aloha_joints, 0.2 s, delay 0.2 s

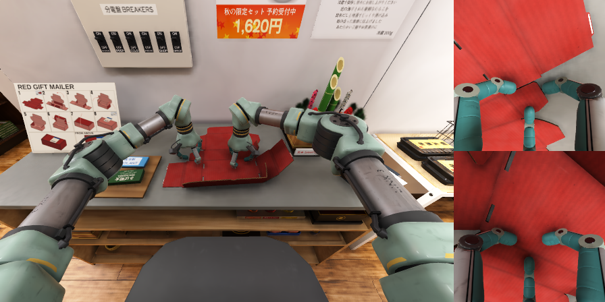R joints 90 12 -98 66 -118 99 110, 591 -52 2, 0 0 -100, -8 100 0, 45, tips 0 -30 133, 27 15 132, -26 15 132. L joints 77 22 -71 68 -143 117 98, 608 146 5, 1 -7 -100, -7 99 -7, 47, tips 0 31 133, 27 -16 133, -27 -16 133. Torso joints 256. Base. Head 0 42. Camera 106 0 498, 74 0 -67, 0 -100 0
[1.346, 0.389, -1.246, 1.190, -2.490, 2.033, 1.715, 0.33, 0.000, 0.031, 0.133, 0.027, -0.016, 0.133, -0.027, -0.016, 0.133, 1.563, 0.201, -1.705, 1.157, -2.056, 1.729, 1.919, 0.31, 0.000, -0.030, 0.133, 0.027, 0.015, 0.132, -0.026, 0.015, 0.132, 0.256, 0.000, 0.000, 0.000, -0.001, 0.731]

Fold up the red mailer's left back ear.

[1.302, 0.410, -1.169, 1.198, -2.419, 1.960, 1.725, 0.33, 0.000, 0.031, 0.134, 0.028, -0.016, 0.133, -0.028, -0.016, 0.134, 1.539, 0.197, -1.710, 1.146, -2.061, 1.711, 1.920, 0.37, 0.000, -0.032, 0.136, 0.029, 0.018, 0.136, -0.031, 0.020, 0.135, 0.255, 0.000, 0.000, 0.000, -0.001, 0.732]
